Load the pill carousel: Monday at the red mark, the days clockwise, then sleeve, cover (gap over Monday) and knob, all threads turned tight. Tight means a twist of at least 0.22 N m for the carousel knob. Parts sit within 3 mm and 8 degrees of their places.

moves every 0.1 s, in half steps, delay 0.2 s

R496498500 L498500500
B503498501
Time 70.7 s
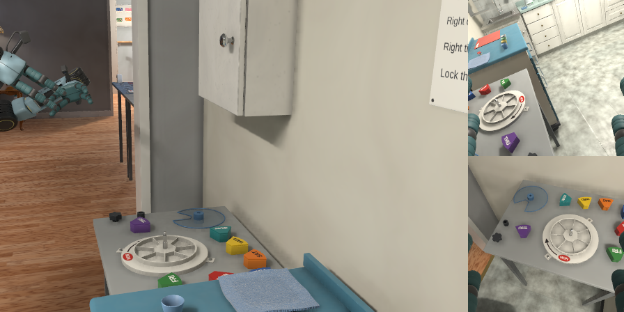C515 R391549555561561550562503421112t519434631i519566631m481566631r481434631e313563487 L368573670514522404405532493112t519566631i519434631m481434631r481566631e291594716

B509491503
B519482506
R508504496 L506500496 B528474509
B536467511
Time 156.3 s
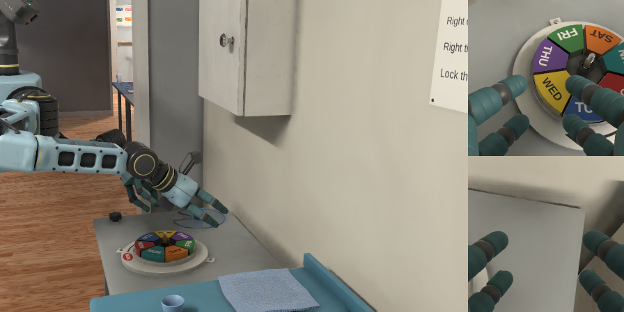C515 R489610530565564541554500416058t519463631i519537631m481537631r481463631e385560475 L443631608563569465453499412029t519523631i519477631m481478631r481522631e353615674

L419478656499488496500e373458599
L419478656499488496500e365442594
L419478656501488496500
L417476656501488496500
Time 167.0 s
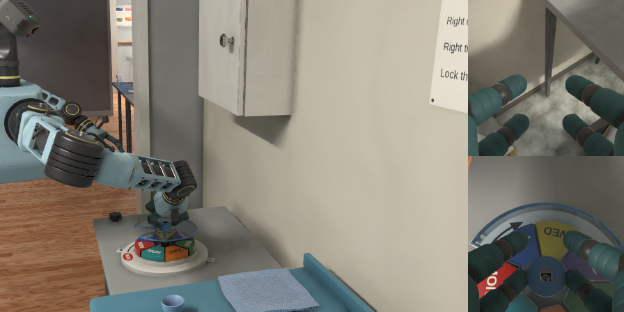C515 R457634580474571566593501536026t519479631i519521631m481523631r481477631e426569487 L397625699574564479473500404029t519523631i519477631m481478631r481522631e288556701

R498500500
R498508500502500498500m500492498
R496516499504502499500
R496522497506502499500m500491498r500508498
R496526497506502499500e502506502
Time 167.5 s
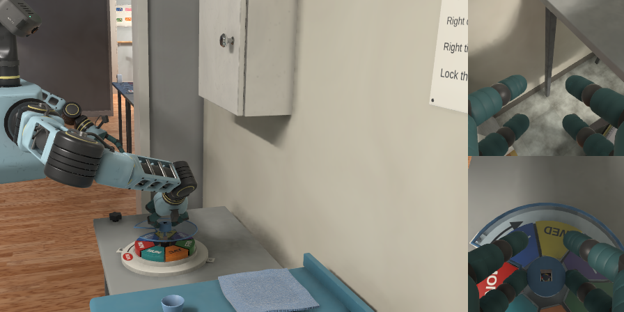C515 R457636580475570566593500536026t519479631i519521631m481523631r481477631e426569487 L397625699574564479473500404029t519523631i519477631m481478631r481522631e288556701

R499526496e502508502 Le504494503
R498526498504502501500
R498520500
R496516499m500491498r500509498
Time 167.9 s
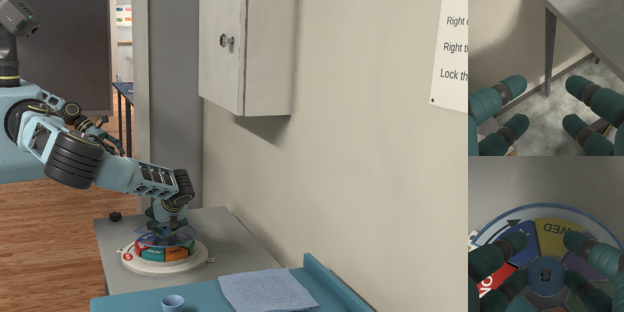C515 R456639580475569568594499535026t519479631i519521631m481523631r481477631e427570487 L397625699574564479473500404029t519523631i519477631m481478631r481522631e288555701

Re492524497 Le500500502
R498504500m500490497
hold
Rr500509498
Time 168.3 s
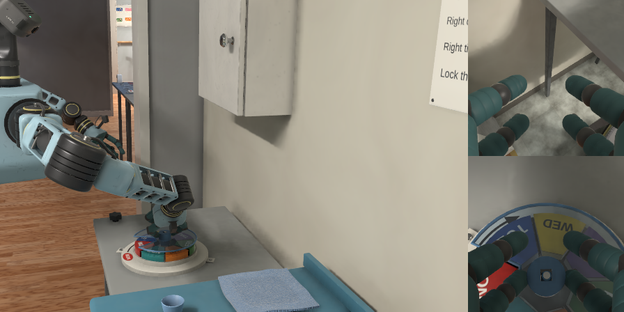C515 R456642580476568569594499534026t519479631i519521631m481523632r481478631e426572487 L397625699574564479473500404029t519523631i519477631m481478631r481522631e289555701

R498498500
Rm500490497r500510498
hold
L498500500
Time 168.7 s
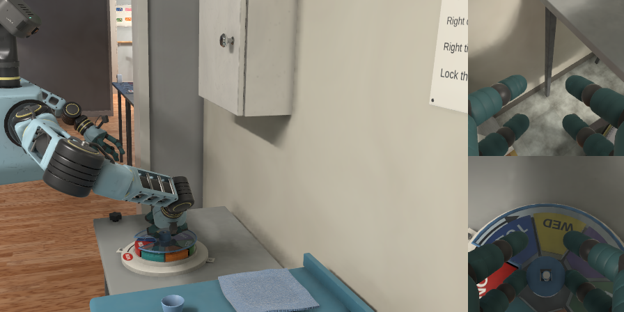C515 R456642580476568569594499534026t519479631i519521631m481522631r481477632e426573487 L397625699574564479473500404029t519523631i519477631m481478631r481522631e289555701

R498504500r500511497 L498504500
R498508500e500512500 L498508500e502512500
R498510500e500514500 L498510500
Rm500489497
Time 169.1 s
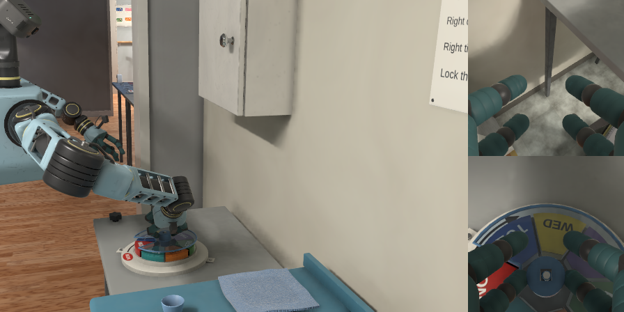C515 R456642580476568569594499534026t519479631i519521631m481522631r481477632e426574487 L397625699574564479473500404029t519523631i519477631m481478631r481522631e289556701

hold
hold
Rr500512496
hold
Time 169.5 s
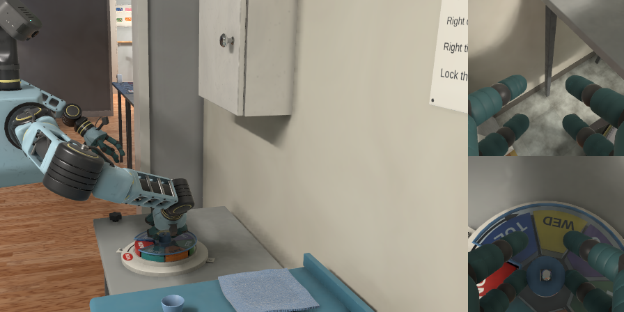C515 R456643580476568569594499534026t519479631i519521631m481522631r481477632e426575487 L397626699574564479473500404029t519523631i519477631m481478631r481522631e289557701

hold
Rt500490500i500510500m500499498r500501497
R498498500500500498500m500501498r500500498
Rm500502498r500498498
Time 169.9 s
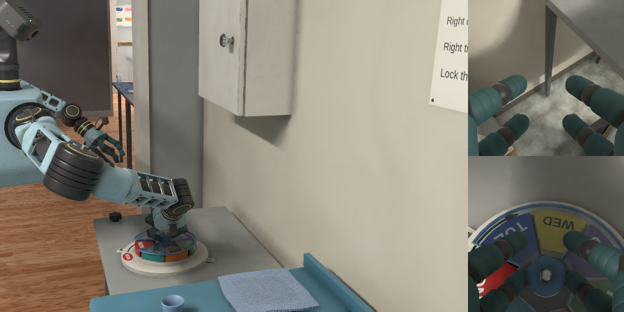C515 R456643580476568569594499534031t519476631i519523631m481523631r481477631e426575487 L397626699574564479473500404029t519523631i519477631m481478631r481522631e289557701

Rm500503499r500497499
Rm500504500r500496500
Rm500506501r500494501
Rr500495502
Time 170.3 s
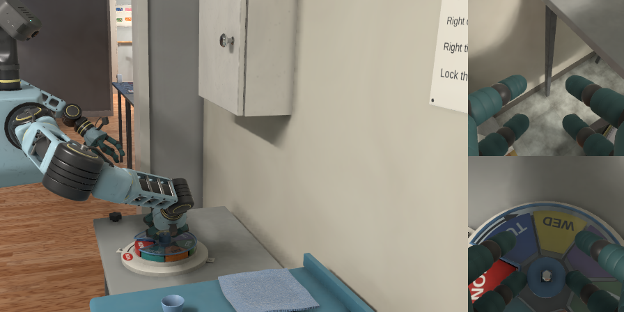C515 R456643580476568569594498534046t519469631i519531631m481525629r481475629e425575487 L397626699574564479473500404029t519523631i519477631m481478631r481522631e289557701

Rm500504501
R498496502498500500500m500502501r500498501
R490478511494502497500
R480458525488506496500
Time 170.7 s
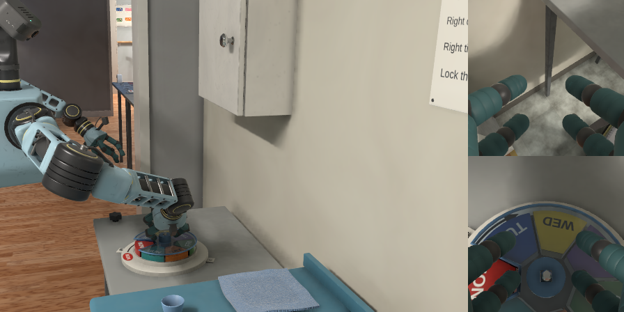C515 R456643580476568569594498534046t519469631i519531631m481531631r481469631e426575487 L397626699574564479473500404029t519523631i519477631m481478631r481522631e289557701

R457450561477514493500
R432456595465522491500
R409472626455530490500
R397482645449534489500e643440644
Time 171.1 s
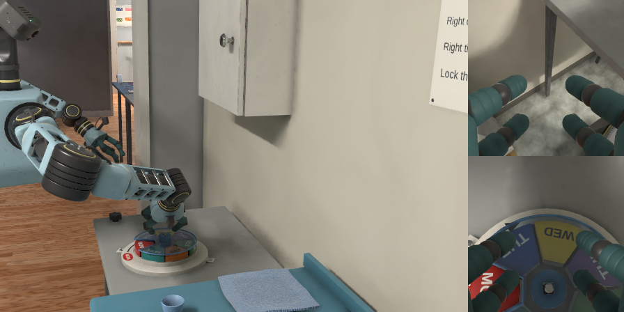C515 R453638585480574564595499531046t519469631i519531631m481531631r481469631e427574488 L397626699574564479473500404029t519523631i519477631m481478631r481522631e289557701

R388488650447538488500e654432708
R383492653447540490500e638430766
R378496650446542494500e594436806
R376502646446542496500e542452813
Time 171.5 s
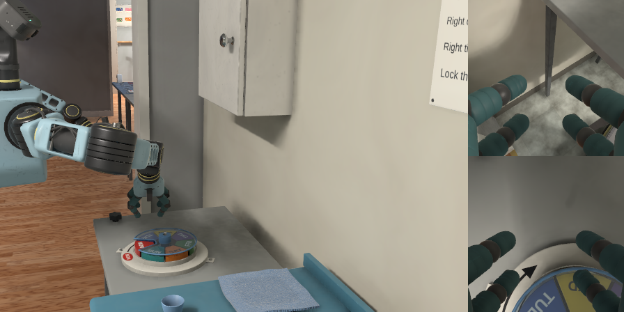C515 R436636608495592539599500512046t519469631i519531631m481531631r481469631e450564515 L397627699574564479473500404029t519523631i519477631m481478631r481522631e289557701

R374520636447538501500e492486798
R379540624453534503500e457514761
R397554597463526505500
R423556570475518505500
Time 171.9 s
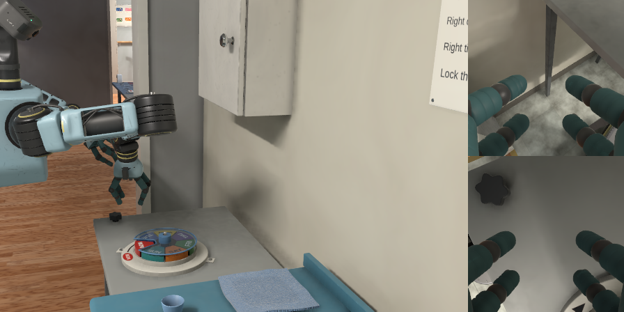C515 R419638630502599511600499491046t519469631i519531631m481531631r481469631e454559561 L397627699574564479473499404029t519523631i519477631m481478631r481522631e289556701

R452542540
hold
R491510505
R498504500500502500500
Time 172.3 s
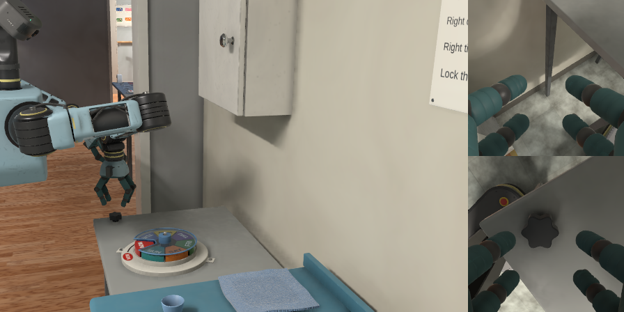C515 R409646639500600500599500484046t519469631i519531631m481531631r481469631e447564578 L397627699574564479473500404029t519523631i519477631m481478631r481522631e289556701

hold
hold
R502524498
R504546501
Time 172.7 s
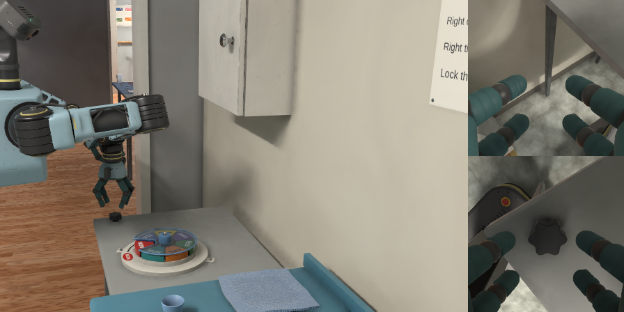C515 R409646639500600500599500483046t519469631i519531631m481531631r481469631e447564579 L397627699574564479473499404029t519523631i519477631m481478631r481522631e289556701

R504560501502502502500
R502558500
R500540498
hold
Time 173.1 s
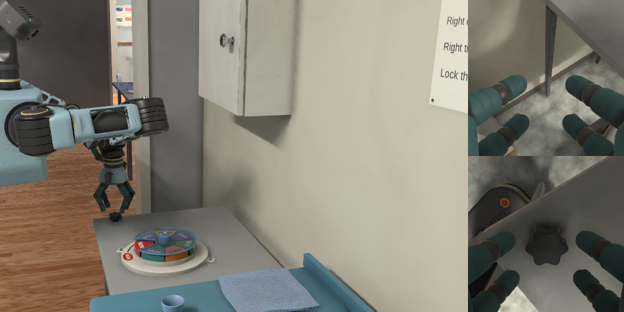C515 R409654640500600500598500482046t519469631i519531631m481531631r481469631e447568580 L397627699574564479473499404029t519523631i519477631m481478631r481522631e289556701

R501508496500500498500
hold
R500500498
hold
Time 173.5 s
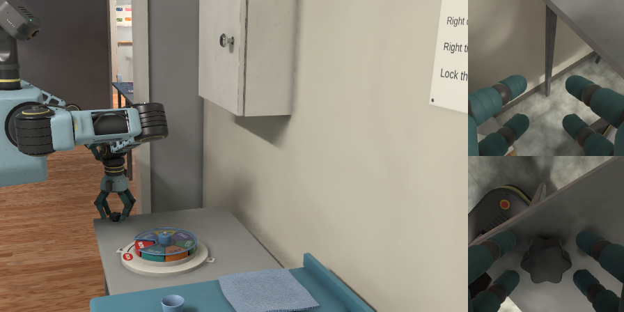C515 R409657640500600500598500482046t519469631i519531631m481531631r481469631e446570581 L397627699574564479473499404029t519523631i519477631m481478631r481522631e289556701

Rt500506500i500494500m500494500r500506500
Rt500512500i500488500m500488500r500512500
Rt500512500i500488500m500488500r500512500
Rt500507499i500490498m500490498r500510498
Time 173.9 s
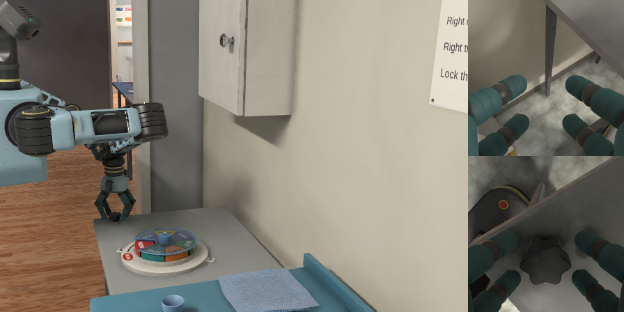C515 R409657640500600500598500482036t519474631i519526631m481526631r481474631e446570581 L397627699574564479473499404029t519523631i519477631m481478631r481522631e289556701

Rt500503500i500496500m500496500r500504500
Rt500505498i500493498m500492498r500508498
Rt500508497i500489496m500488496r500512496
hold
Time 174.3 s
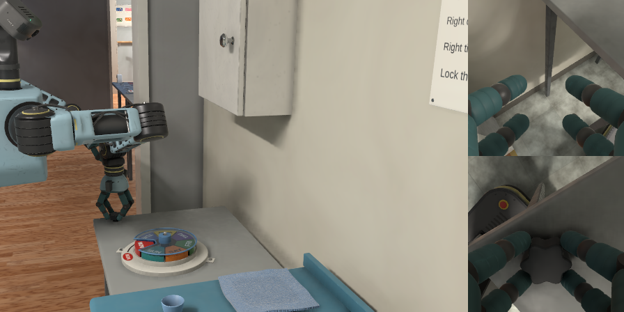C515 R409657640500600500598500482021t519481631i519519631m481519631r481481631e446570581 L397627699574564479473499404029t519523631i519477631m481478631r481522631e289556701

Rt500504499i500494498m500493497r500507497
hold
R498494498m500493498r500507498
R498474498
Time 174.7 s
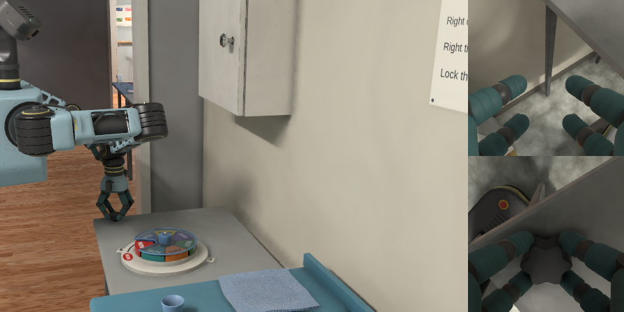C515 R409657640500600500598500482019t519483630i519518630m481518630r481482630e446570581 L397627699574564479473499404029t519523631i519477631m481478631r481522631e289556701

R501446496500496500500
R508410487500484500500
R520386471500470500500
R542382443500456500500t500505499i500493498m500491497r500509497
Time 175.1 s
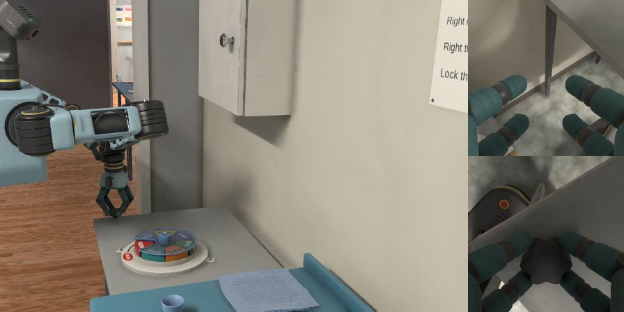C515 R409650639500600500599500484019t519482630i519518630m481518630r481482631e447566579 L397627699574564479473499404029t519523631i519477631m481478631r481522631e289556701

R562394416500446500500i500492498m500490497r500510497
R580420392500438500500t500506498i500490497m500489496r500511496
R592446378498434500500i500491497m500490497r500510497
R597468370498430500500t500505498i500493497m500492497r500508497e521486341
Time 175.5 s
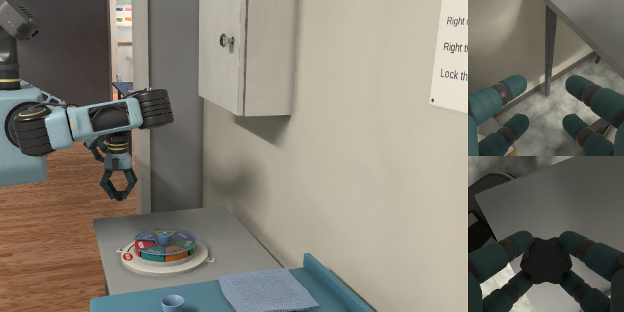C515 R418634629500600501600500510018t519483631i519518630m481518630r481482631e453558564 L397627699574564479473499404029t519523631i519477631m481478631r481522631e289556701

R600484367498428500500t500504499i500493498m500493498
R600492365498428500500i500494498
R600498363498428500500i500493498m500492498
R600500363498432500500
